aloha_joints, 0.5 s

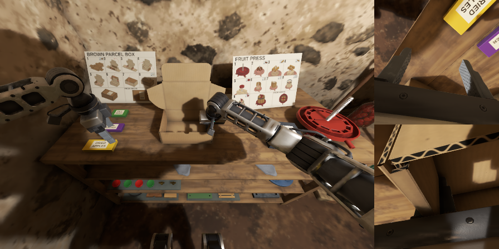R joints 55 21 -62 79 41 -81 48, 565 -110 824, 35 0 -94, 0 100 0, 9. L joints 73 64 -73 108 82 -87 -22, 436 291 927, 9 -6 -99, 89 44 5, 78. Torso joints 405. Base. Head 0 45. Camera 120 0 1281, 71 0 -71, 0 -100 0
[1.266, 1.123, -1.278, 1.878, 1.439, -1.517, -0.381, 0.71, 0.962, 0.373, -1.091, 1.378, 0.709, -1.417, 0.846, 0.08, 0.405, 0.000, 0.000, 0.000, -0.001, 0.786]

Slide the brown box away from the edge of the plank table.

[1.246, 1.147, -1.288, 1.610, 1.448, -1.540, -1.032, 0.71, 0.961, 0.368, -1.093, 1.364, 0.715, -1.417, 0.841, 0.04, 0.405, 0.000, 0.000, 0.000, 0.000, 0.785]
